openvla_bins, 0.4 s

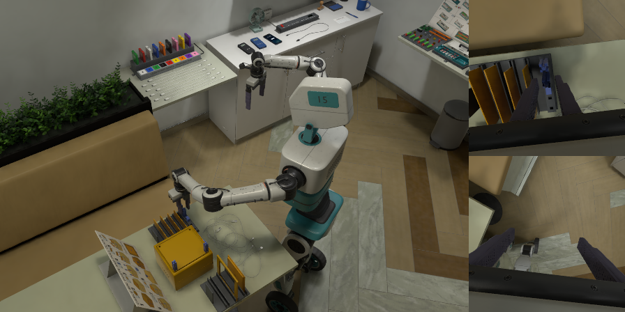R 111 -300 2381, -2 69 72, 55 -60 59, 128. L -257 269 2260, -1 69 72, 81 -42 42, 34. Base. Camera 1906, 2 -69 -72

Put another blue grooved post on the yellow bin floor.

128 128 128 128 128 128 255 128 131 131 128 128 128 0 128 128 128
